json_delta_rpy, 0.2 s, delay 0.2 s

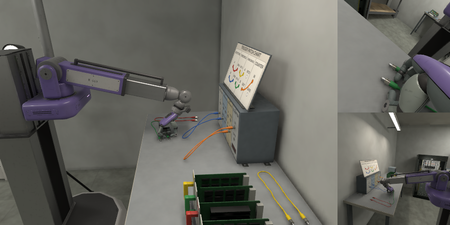R 594 -76 -3, 5 -17 -98, -96 -27 0, 7, tips 17 29 104, 18 66 105, 7 36 86, -8 32 78, -18 32 71. Base. Camera 628 -1193 589, -2 93 -37, 100 0 -5

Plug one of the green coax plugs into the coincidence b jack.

{"arm": {"grip": 0.00, "index": {"index_x": 1.0, "index_y": -2.1, "index_z": -0.2}}}
